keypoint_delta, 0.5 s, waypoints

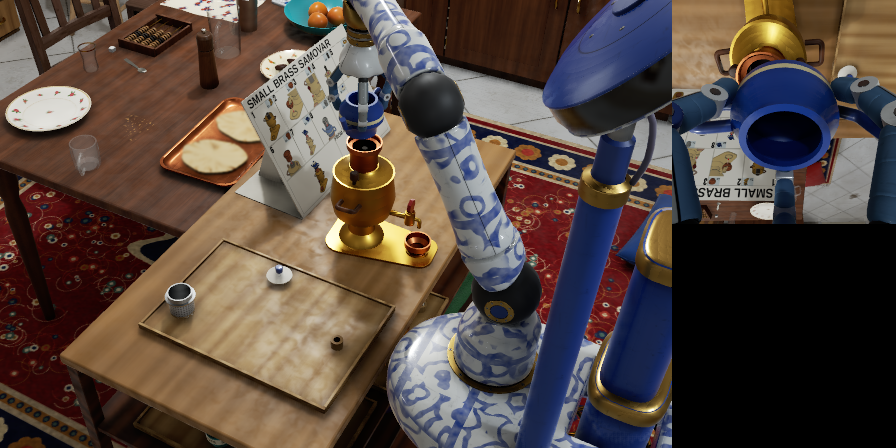R 52 862 1333, 0 100 -1, -86 0 -51, 81, tips 0 -48 146, 43 25 147, -41 25 147. Base. Camera 1209, 0 65 76, 100 0 0

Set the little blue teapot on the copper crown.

R510530524481499504514499502t500512498i485491497m515492497 B500500500
